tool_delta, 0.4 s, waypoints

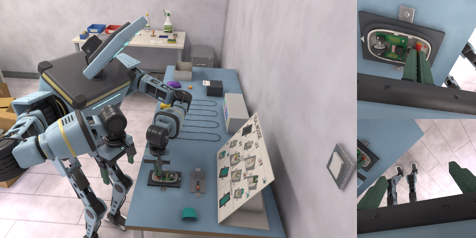R -182 647 665, 0 100 0, -53 0 -85, 110. L -63 837 850, 0 100 0, -100 0 6, 3. Base. Camera 1699, 2 54 84, 100 -3 0

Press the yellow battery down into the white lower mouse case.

R500500500 L499500510500500500503
